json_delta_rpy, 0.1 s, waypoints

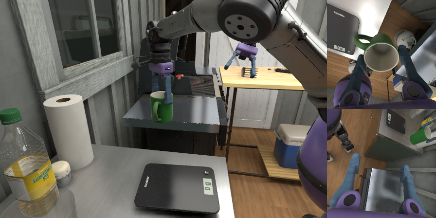R 457 95 253, -28 64 -71, 72 63 29, 100. L 485 483 209, 0 1 -100, 100 -7 0, 81. Camera -59 832 436, 77 -51 -39, -56 -83 -2

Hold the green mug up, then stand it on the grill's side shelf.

{"right": {"position": {"x": 18.7, "y": 11.7, "z": -17.7}, "rotation": {"roll": 6.8, "pitch": 7.3, "yaw": -8.3}}, "left": {"position": {"x": 15.4, "y": -73.5, "z": 1.0}, "rotation": {"roll": 0.0, "pitch": 0.0, "yaw": -1.0}, "grip": 0.71}}
